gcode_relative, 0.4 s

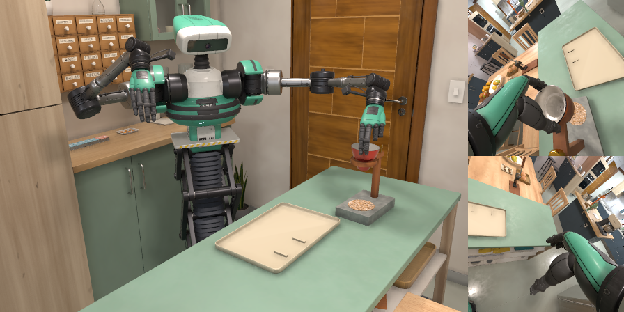R 465 -245 396, 0 0 -100, 100 0 0, 96, tips 15 -12 123, 21 106 124, 4 106 125, -13 107 122, -28 104 102. L 577 443 250, 0 1 -100, -79 61 0, 87, tips 15 3 125, 24 -100 126, 6 -97 125, -10 -42 56, -22 -42 51. Base. Camera 1775 -295 674, -92 22 -31, 24 97 -3

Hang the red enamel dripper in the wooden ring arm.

T2 G91 G1 X1.5 Y1.0 Z-6.5 A0.0 B0.0 C0.0 S72.4
